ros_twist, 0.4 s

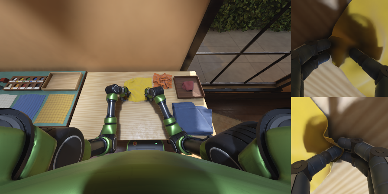R 502 -31 816, 1 1 -100, -73 -68 -2, 0, tips 0 -5 141, 12 6 144, -12 6 143. L 514 181 817, 1 0 -100, 69 -72 1, 28, tips 0 23 145, 12 -22 146, -12 -22 147. Base. Head 0 62. Camera 96 0 1625, 47 0 -88, 0 -100 0

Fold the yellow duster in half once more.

right_twist: {linear: {x: 0.000, y: 0.000, z: 0.000}, angular: {x: 0.00, y: 0.00, z: 0.00}}
right_gripper: {position: 0.000}
right_thumb: {thumb_x: 0.000, thumb_y: 0.000, thumb_z: 0.000}
right_index: {index_x: 0.000, index_y: 0.000, index_z: 0.000}
right_middle: {middle_x: 0.000, middle_y: 0.000, middle_z: 0.000}
left_twist: {linear: {x: 0.007, y: -0.005, z: -0.001}, angular: {x: 0.00, y: 0.00, z: 0.00}}
left_gripper: {position: 0.000}
left_thumb: {thumb_x: 0.000, thumb_y: -0.076, thumb_z: -0.036}
left_index: {index_x: 0.000, index_y: 0.063, index_z: -0.025}
left_middle: {middle_x: 0.000, middle_y: 0.061, middle_z: -0.024}
cmd_vel: {linear: {x: 0.000, y: 0.000}, angular: {z: 0.000}}
head: {pan: 0.00, tilt: 0.00}
